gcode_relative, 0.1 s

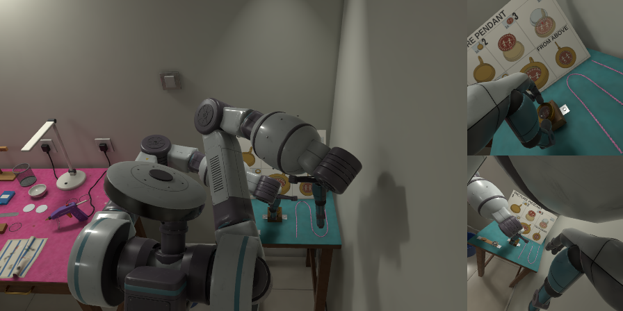R 329 -387 382, 0 0 -100, 100 0 0, 119, tips 21 -14 152, 30 130 154, 6 130 155. L 612 -218 42, 0 1 -100, -100 -6 0, 24, tips 24 -27 133, 25 -89 135, 9 -54 85. Base. Camera -445 -343 1145, 77 20 -60, 19 -98 -8

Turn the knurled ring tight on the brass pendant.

T2 G91 G1 X0.1 Y-0.4 Z0.1 A0.1 B0.0 C-10.7 S9.6
T2 M100 (middle) 0.0 -0.1 -2.0
